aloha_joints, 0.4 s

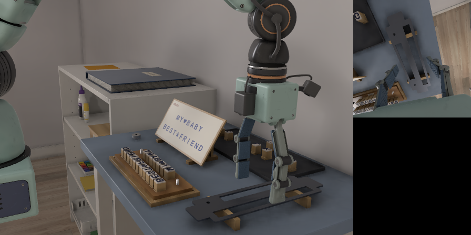R joints 23 29 -5 104 3 48 -26, 461 -219 54, 0 0 -100, -7 -100 0, 92. Torso joints 270. Base. Camera 59 -674 333, 44 86 -26, 89 -46 0
[0.399, 0.500, -0.090, 1.811, 0.058, 0.836, -0.448, 0.67, 0.270, 0.000, 0.000, 0.000]

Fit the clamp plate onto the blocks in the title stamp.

[0.406, 0.525, -0.073, 1.815, 0.051, 0.806, -0.497, 0.67, 0.270, 0.000, 0.000, 0.000]
